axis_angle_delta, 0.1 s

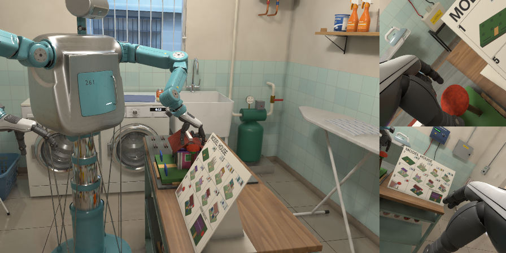R 337 -431 1080, 16 36 -92, 88 38 30, 96, tips 15 -12 123, 21 106 124, 4 106 125. L 534 162 991, 1 0 -100, -81 -59 -1, 49, tips 15 -3 124, 15 -91 126, 6 -43 74. Base. Camera 1279 -981 1450, -53 80 -27, 83 56 4

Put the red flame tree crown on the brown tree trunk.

right position: 0.0 0.0 0.0; thumb: 0.0 0.0 0.0
left position: -1.1 -0.4 2.4; rotation: 0.20 0.94 -0.26 0.2; gripper: 4.9; thumb: 0.0 0.0 0.0; index: 0.0 0.0 0.0; middle: 0.0 0.0 0.0
base: 0.0 0.0 0.0
